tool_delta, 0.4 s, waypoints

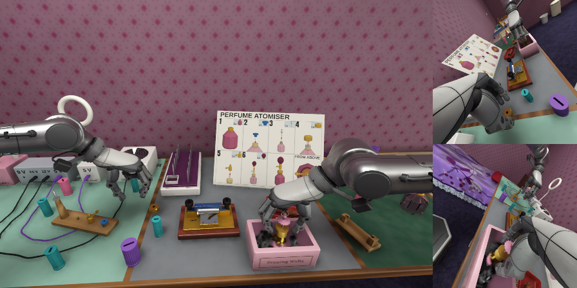R 167 407 347, -1 100 0, -98 0 21, 44, tips 14 21 134, 26 80 135, 7 81 135, -11 43 71. L -238 372 432, 0 100 0, -92 0 -39, 35, tips 14 -25 134, 25 -77 136, 7 -76 135, -11 -44 71. Base. Camera 1300, 0 44 90, 100 0 0

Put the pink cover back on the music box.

R500501502500500500501t500500499i500500500m500500500r500500499 L500500500500500500499t500500500m500500500r500500500 B500500500
